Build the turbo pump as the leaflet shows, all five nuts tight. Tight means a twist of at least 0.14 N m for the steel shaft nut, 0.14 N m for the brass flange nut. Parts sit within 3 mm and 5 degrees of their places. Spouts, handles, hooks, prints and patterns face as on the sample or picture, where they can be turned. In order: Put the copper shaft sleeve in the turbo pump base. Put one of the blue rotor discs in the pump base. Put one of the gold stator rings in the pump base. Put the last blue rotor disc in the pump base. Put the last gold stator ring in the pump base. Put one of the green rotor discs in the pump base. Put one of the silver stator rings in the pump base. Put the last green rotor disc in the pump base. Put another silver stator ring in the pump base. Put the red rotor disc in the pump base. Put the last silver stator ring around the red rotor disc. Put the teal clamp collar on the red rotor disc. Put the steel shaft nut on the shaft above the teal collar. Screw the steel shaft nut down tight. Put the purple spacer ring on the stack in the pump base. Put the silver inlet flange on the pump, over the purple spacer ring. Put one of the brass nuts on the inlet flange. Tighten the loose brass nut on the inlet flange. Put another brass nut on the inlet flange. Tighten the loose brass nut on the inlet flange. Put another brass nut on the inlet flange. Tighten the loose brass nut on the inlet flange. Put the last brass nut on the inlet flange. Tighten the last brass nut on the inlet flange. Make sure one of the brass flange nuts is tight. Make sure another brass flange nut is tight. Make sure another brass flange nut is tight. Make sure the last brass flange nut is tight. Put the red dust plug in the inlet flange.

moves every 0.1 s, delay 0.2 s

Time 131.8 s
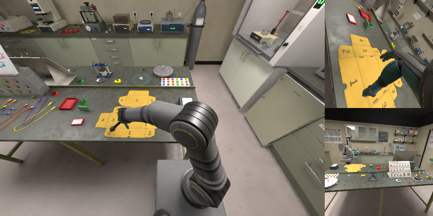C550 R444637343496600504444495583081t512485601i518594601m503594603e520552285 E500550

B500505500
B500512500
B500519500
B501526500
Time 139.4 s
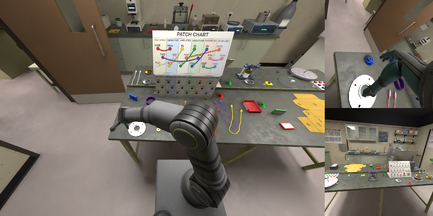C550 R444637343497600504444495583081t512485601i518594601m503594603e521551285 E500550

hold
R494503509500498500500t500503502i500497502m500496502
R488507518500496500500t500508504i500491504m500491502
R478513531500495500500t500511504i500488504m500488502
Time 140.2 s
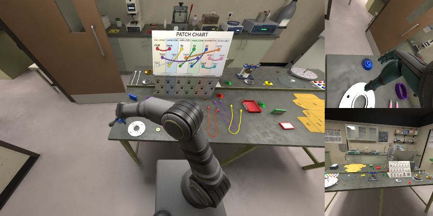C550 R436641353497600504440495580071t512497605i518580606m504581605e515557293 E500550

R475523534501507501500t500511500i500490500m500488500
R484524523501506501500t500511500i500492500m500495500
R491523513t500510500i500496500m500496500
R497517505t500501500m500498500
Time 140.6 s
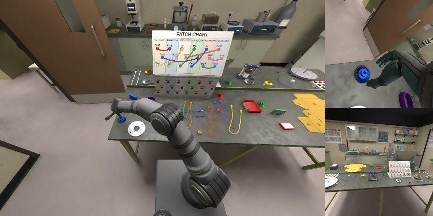C550 R426649366497600504444495583048t512506605i518568606m504566606e506571303 E500550

R499509501t501507499i500493499m500495499
Rt500503500i500499500m500499500
Rt500507499i500495499m500498499
Rt499500500i500502500m500502500
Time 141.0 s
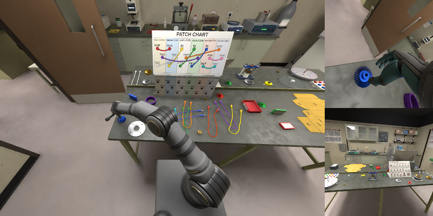C550 R425654368497600504446495584036t513514604i518562605m504563605e502578305 E500550

Rt500499500
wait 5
R502499500
hold
hold
hold
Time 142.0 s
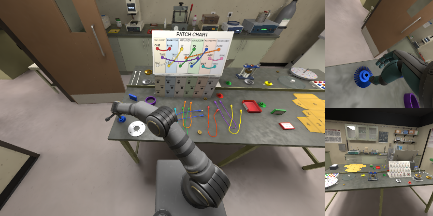C550 R425654368497600504446495584036t513515604i518564605m504564605e502578305 E500550

hold
R501508500
R501517499
R500525499
R500526499
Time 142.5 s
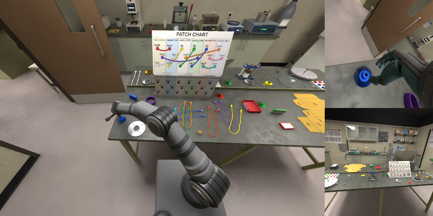C550 R425654368497600504446495584036t513515604i518564605m504564605e502577305 E500550

R500523500
R501517500
R501510500
hold
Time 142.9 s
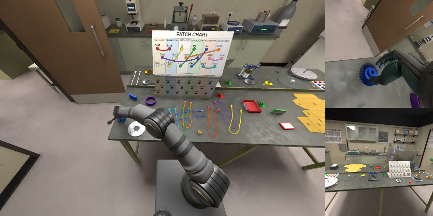C550 R425663368497600504446495584036t513515604i518564605m504564605e500581305 E500550

R501501500500500499500
hold
hold
hold
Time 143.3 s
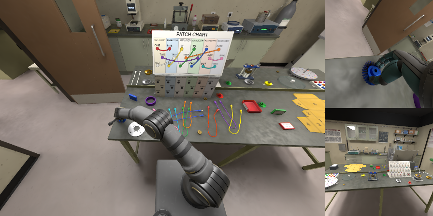C550 R425666368497600504446495584036t513515604i518564605m504564605e499583305 E500550

Rt500505500i500495500m500495500
Rm500490500
Rt500505500i500495500m500493500
Rt500504500i500495500m500495500
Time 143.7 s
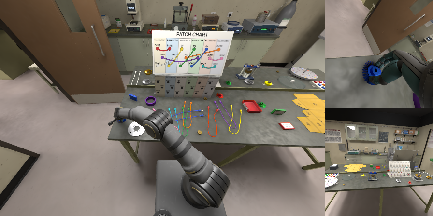C550 R425666368498600504446495584032t513517604i518561605m504562605e499583305 E500550

Rt500504500i500495500m500497500
Rt500504500
Rt500501500i500499500m500499500
Rt500505499i500497499m500498500
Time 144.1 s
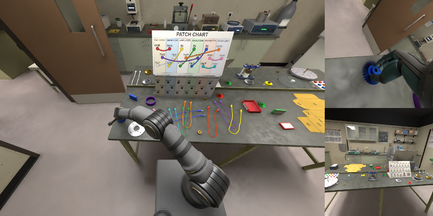C550 R425666368498600504446495584021t513522604i518556605m504555605e499583305 E500550

Rt501509498i500494498m500497499
Rt501510497i500493498
Rt501510497i499492498m500497499
hold
Rm500497499
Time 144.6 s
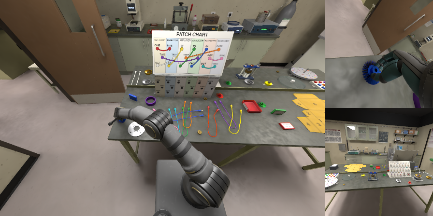C550 R425666368498600504446495584016t513524604i518554605m504553605e499583305 E500550

Ri500492498
hold
hold
R501486500
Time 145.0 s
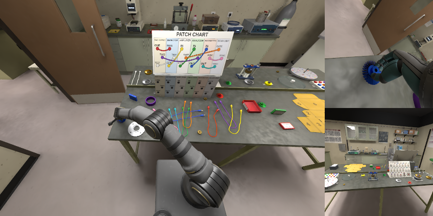C550 R425666368498600504446495584016t513524604i518554605m503552605e499583305 E500550

R505473500500501501500
R518460502500504501500
R535456503500507500500
R551459505500510500500
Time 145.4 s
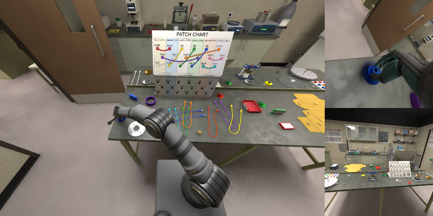C550 R425661368497600504447495585016t513524604i518554605m503552605e500581305 E500550

R560464505500512500500
R565470505500513500500
R567473505500514500500
R569480506500513499500
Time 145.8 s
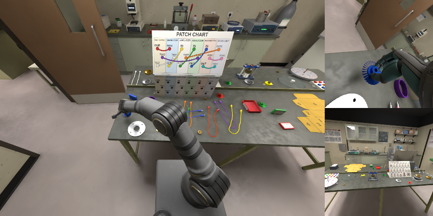C550 R441648369497600505456494590016t513524604i518554605m503552605e508567301 E500550

R570487506500512499500
R571489506500510499500
R571486506499509500500
R570481506499507500500
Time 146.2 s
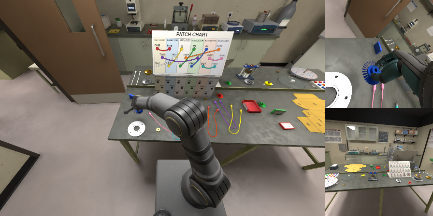C550 R463642371498600506470494595016t513524604i518554605m503552605e517557294 E500550

R569479506499506500500
R569478506500505500500
R568477505500505500500
R568477506500505500500
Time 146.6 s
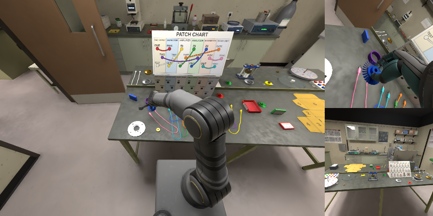C550 R486636373498600505478495597016t513524604i518554605m503552605e528551289 E500550

R568477506500505499500
R568477506500505499500
R568477506500505499500
R568476506500505500500
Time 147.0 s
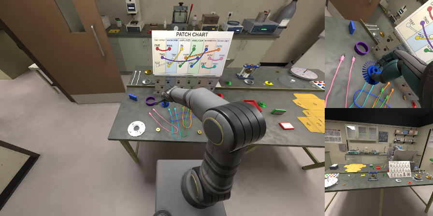C550 R508628375499600506483494598016t513524604i518554605m503552605e537547282 E500550

R568477506500505500500
R568476506500505500500
R567477505500505500500
R568477506500505500500
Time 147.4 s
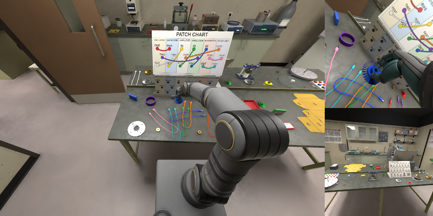C550 R530621377499600506489494599016t513524604i518554605m503552605e542545277 E500550

R568477506500505500500
R568478506500505500500
R565478506500505500500
R556481505500505499500
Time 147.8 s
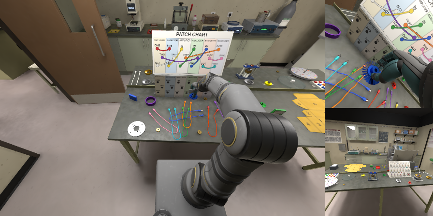C550 R553613379499600506495494600016t513524604i518554605m503552605e544545276 E500550

R544485504
R527491502
R513495501500501500500
hold
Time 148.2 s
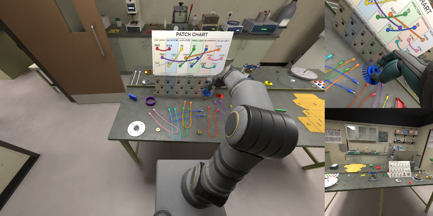C550 R571607380500600506500494600016t513524604i518554605m503552605e548546279 E500550

hold
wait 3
R500501501
hold
hold
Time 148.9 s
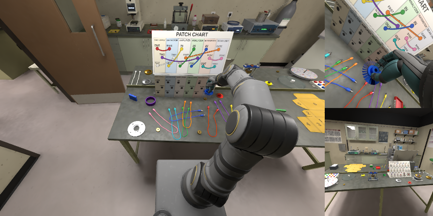C550 R572606380500600506500494600016t513524604i518554605m503552605e548546280 E500550

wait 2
B500499500
B500495500
B500488500
Rt500509498 B499481500
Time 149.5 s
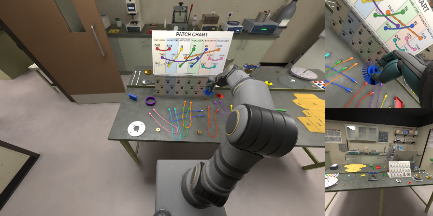C550 R572607380500600506500494600016t513524604i518554605m503552605e549546280 E500550

B499474500
B499468499
B499462499
B499457499
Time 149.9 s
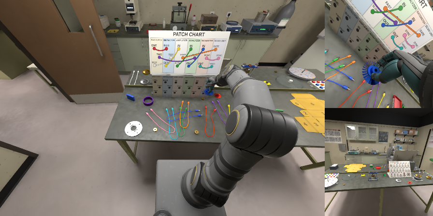C550 R572607380500600506500494600016t512524604i518554605m503552605e549546280 E500550

B499452500
B499446500
Rt501508498m500498499 B499441500
Ri499493498 B498437499
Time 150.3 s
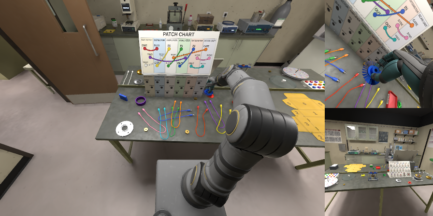C550 R572607380500600506500494600016t512524604i518554605m503552605e549546280 E500550

B498433499
B498430499
Rt501509498 B499427499
Ri500492498 B498424499
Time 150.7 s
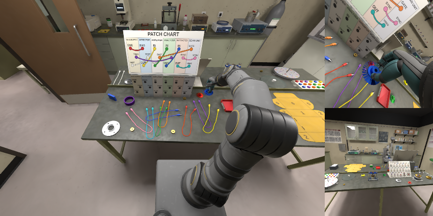C550 R572607380500600506500494600016t512524604i517554605m503552605e549546280 E500550

B498422500
B498421500
Rt501508498i500493498 B498420499
Rt501507498i499494498m500499500 B498420499
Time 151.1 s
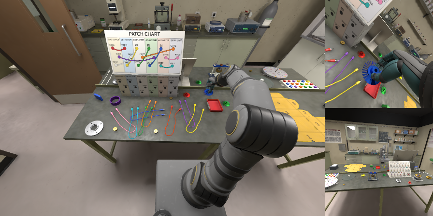C550 R572607380500600506500494600016t512524604i518553605m503552605e549546280 E500550

Rt501506499i499495498 B498421499
B498422499
B498423499
Rt501508498 B498425499
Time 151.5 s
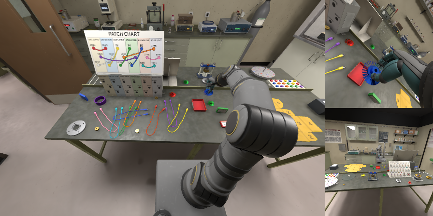C550 R572607380500600506500494600017t512523604i517553605m503552605e548546280 E500550

B498427499
Rt501507498 B498430499
B499434500
Rt501508498i500494498 B499439500
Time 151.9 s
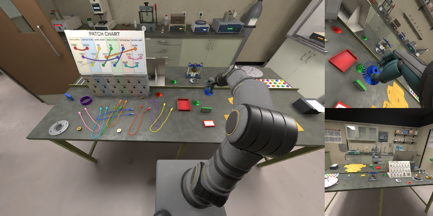C550 R572607380500600506500494600017t512524604i517554605m503552605e548546280 E500550

Rt501509498i500493498 B499443500
Rt501510498m500498499 B498447499
Ri500492498 B499452499
B499459499
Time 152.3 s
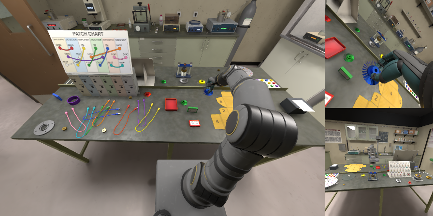C550 R572607380500600506500494600016t512524604i517554605m503552605e548546280 E500550

Rt501509498 B499465500
Rt501507498i500494498 B499471500
Rt501505499i499495499m501500500 B500476500
Rt501504499i499496499 B500483500
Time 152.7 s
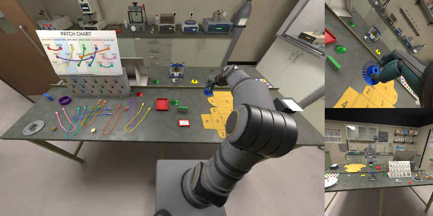C550 R572607380500600506500494600016t512524604i518553605m503552605e548546280 E500550

Ri500497499 B500490500
Rt500503499 B499496500
Rt500504499 B500496500
Rt500507499i499495499 B500491500
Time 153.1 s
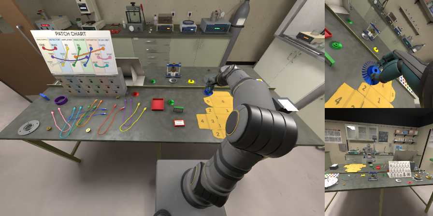C550 R572607380500600506500494600017t513523605i517554605m504552605e548546280 E500550

Rt501511497i499493498m500498499 B500483499
B499476499
Rt501509498 B499470499
B499464500
